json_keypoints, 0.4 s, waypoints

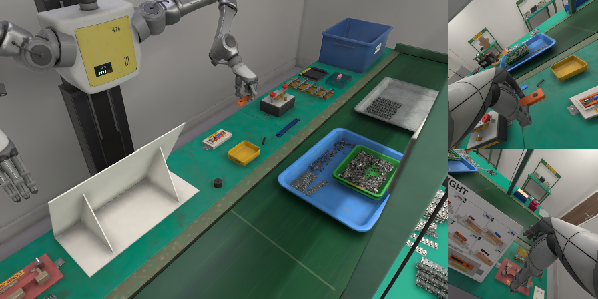R 493 -500 1050, 0 0 -100, 100 0 0, 104, tips 9 -10 133, 25 112 135, 7 113 135, -11 113 131. L 496 358 887, 7 -5 -100, -99 -10 -7, 8, tips 17 -33 122, 18 -68 124, 7 -48 74, -11 -45 65. Base. Camera 1193 -588 1552, -51 59 -62, 76 65 0
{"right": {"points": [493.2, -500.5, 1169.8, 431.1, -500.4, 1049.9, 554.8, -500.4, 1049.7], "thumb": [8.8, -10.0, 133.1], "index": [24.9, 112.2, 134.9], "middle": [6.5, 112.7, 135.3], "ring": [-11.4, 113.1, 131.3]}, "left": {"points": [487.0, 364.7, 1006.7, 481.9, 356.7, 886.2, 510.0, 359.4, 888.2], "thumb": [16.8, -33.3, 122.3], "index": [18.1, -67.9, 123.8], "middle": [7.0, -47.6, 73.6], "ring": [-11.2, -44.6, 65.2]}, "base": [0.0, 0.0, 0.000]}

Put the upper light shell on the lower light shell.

{"right": {"points": [493.7, -501.0, 1169.5, 431.6, -500.9, 1049.6, 555.3, -500.9, 1049.3]}, "left": {"points": [482.0, 237.1, 953.7, 479.5, 229.1, 833.6, 499.5, 229.9, 834.8], "thumb": [15.8, -36.4, 121.3], "index": [18.2, -64.5, 122.7], "middle": [7.0, -47.7, 73.6], "ring": [-11.2, -44.7, 65.1]}}
